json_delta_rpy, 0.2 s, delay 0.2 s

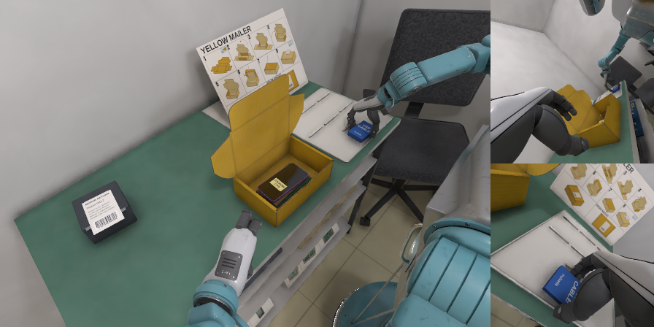R 452 -258 830, -16 0 -99, 98 -10 -16, 59, tips 15 10 125, 21 84 125, 4 84 125. L 384 332 970, 32 -55 -77, -39 66 -64, 46, tips 15 -16 125, 22 -77 125, 4 -77 125. Base. Camera 181 507 1471, 51 -45 -73, -71 -70 -6

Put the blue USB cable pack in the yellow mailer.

{"right": {"grip": 0.53, "thumb": {"thumb_x": 0.0, "thumb_y": 3.1, "thumb_z": 0.0}, "index": {"index_x": 0.0, "index_y": -4.4, "index_z": 0.0}, "middle": {"middle_x": 0.0, "middle_y": -3.7, "middle_z": 0.0}}}
